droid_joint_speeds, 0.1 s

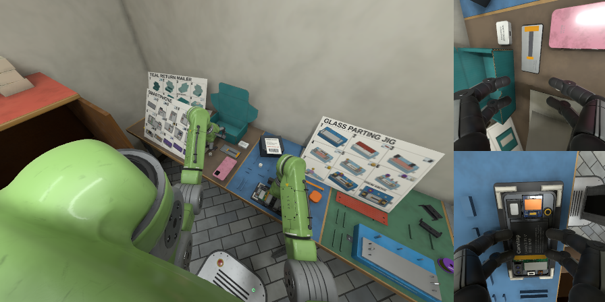R joints -30 -7 60 57 122 145 -28, 454 15 17, -2 -2 -100, -100 0 2, 49, tips 18 -32 133, 18 33 133, -18 33 133, -18 -32 132. L joints 29 -9 66 63 52 -118 15, 554 403 98, 44 0 -90, -90 0 -44, 59, tips 18 37 138, 18 -37 138, -18 -38 138, -18 38 138. Torso joints 704. Base. Camera 97 43 695, 54 35 -76, 54 -84 0

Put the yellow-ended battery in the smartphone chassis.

[0.00, 0.00, 0.00, 0.00, 0.00, 0.00, 0.00, 0.60, 0.000, 0.000, 0.000, 0.000, 0.011, 0.010, 0.000, 0.011, 0.010, 0.000, -0.020, 0.010, 0.00, 0.00, 0.00, 0.00, 0.00, 0.00, 0.00, 0.53, 0.000, 0.000, 0.000, 0.000, 0.000, 0.000, 0.000, 0.000, 0.000, 0.000, 0.000, 0.000, 0.000, 0.000, 0.000, 0.00]
